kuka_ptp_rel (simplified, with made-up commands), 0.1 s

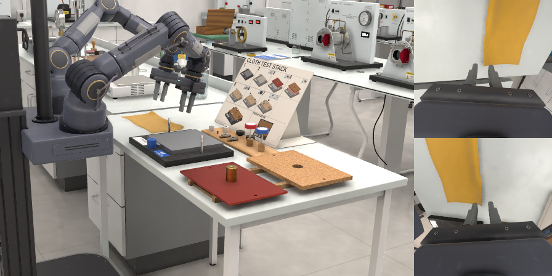R joints -11 65 21 64 -31 79 -52, 520 0 73, -25 -1 -97, 97 2 -25, 24. L joints 10 49 13 77 -31 74 -72, 514 230 73, -26 0 -97, -97 -2 26, 24. Torso joints 524. Base. Camera -488 -1898 593, 48 83 -28, 87 -50 2

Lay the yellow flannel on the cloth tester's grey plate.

R: PTP_REL {A1 -0.41, A2 -1.42, A3 -0.26, A4 1.99, A5 -0.75, A6 -1.77, A7 1.04}
L: PTP_REL {A1 0.17, A2 -1.55, A3 0.15, A4 1.96, A5 -0.36, A6 -2.08, A7 0.48}
